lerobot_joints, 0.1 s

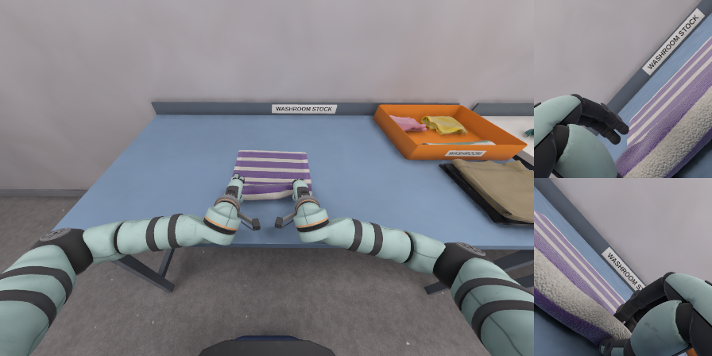R joints 55 41 -61 113 16 -95 111, 572 -97 825, 53 -1 -85, 85 -2 53, 11, tips 13 27 105, 17 52 105, 3 51 105. L joints 61 44 -67 117 21 -98 116, 560 86 842, 53 -1 -85, -85 2 -53, 55, tips 13 -6 104, 18 -73 105, 3 -73 106. Torso joints 178. Base. Head 0 34. Camera 191 0 1295, 69 0 -72, 0 -100 0
{"right_j1.pos": 54.6, "right_j2.pos": 41.1, "right_j3.pos": -61.1, "right_j4.pos": 113.4, "right_j5.pos": 16.4, "right_j6.pos": -94.7, "right_j7.pos": 111.0, "right_grip.pos": 14, "right_thumb_x.pos": 12.7, "right_thumb_y.pos": 27.2, "right_thumb_z.pos": 104.8, "right_index_x.pos": 17.4, "right_index_y.pos": 51.5, "right_index_z.pos": 105.4, "right_middle_x.pos": 3.0, "right_middle_y.pos": 50.9, "right_middle_z.pos": 105.2, "left_j1.pos": 60.6, "left_j2.pos": 44.1, "left_j3.pos": -66.6, "left_j4.pos": 117.5, "left_j5.pos": 21.3, "left_j6.pos": -97.6, "left_j7.pos": 115.9, "left_grip.pos": 68, "left_thumb_x.pos": 12.5, "left_thumb_y.pos": -5.5, "left_thumb_z.pos": 104.2, "left_index_x.pos": 17.9, "left_index_y.pos": -73.0, "left_index_z.pos": 105.0, "left_middle_x.pos": 3.0, "left_middle_y.pos": -72.8, "left_middle_z.pos": 105.7, "t1.pos": 178.4, "forward.pos": 0.0, "left.pos": 0.0, "turn_left.pos": 0.0, "pan.pos": 0.0, "tilt.pos": 34.3}

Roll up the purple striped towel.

{"right_j1.pos": 54.6, "right_j2.pos": 41.1, "right_j3.pos": -61.1, "right_j4.pos": 113.3, "right_j5.pos": 16.3, "right_j6.pos": -94.6, "right_j7.pos": 111.0, "right_grip.pos": 13, "right_thumb_x.pos": 12.5, "right_thumb_y.pos": 27.4, "right_thumb_z.pos": 104.6, "right_index_x.pos": 17.4, "right_index_y.pos": 50.7, "right_index_z.pos": 105.3, "right_middle_x.pos": 2.8, "right_middle_y.pos": 50.9, "right_middle_z.pos": 104.9, "left_j1.pos": 60.0, "left_j2.pos": 43.7, "left_j3.pos": -67.4, "left_j4.pos": 116.1, "left_j5.pos": 19.5, "left_j6.pos": -96.1, "left_j7.pos": 116.1, "left_grip.pos": 68, "left_thumb_x.pos": 12.6, "left_thumb_y.pos": -5.5, "left_thumb_z.pos": 104.2, "left_index_x.pos": 17.3, "left_index_y.pos": -72.9, "left_index_z.pos": 105.2, "left_middle_x.pos": 3.0, "left_middle_y.pos": -72.9, "left_middle_z.pos": 105.7, "t1.pos": 178.3, "forward.pos": 0.3, "left.pos": 0.0, "turn_left.pos": 0.0, "pan.pos": 0.0, "tilt.pos": 34.2}
